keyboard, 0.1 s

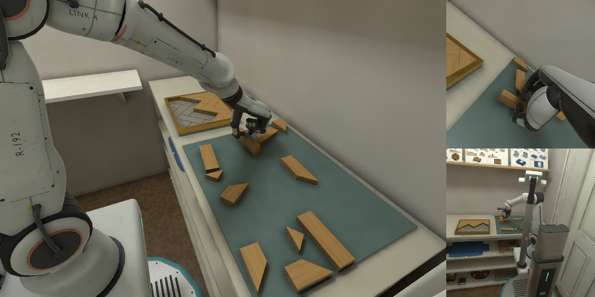R 90 434 637, 0 100 0, 90 0 44, 2, tips 25 48 155, 26 83 157, 9 61 93, -14 58 83, -30 58 75. Base. Camera 1326, 0 61 79, 100 0 0

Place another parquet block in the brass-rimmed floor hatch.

> x2
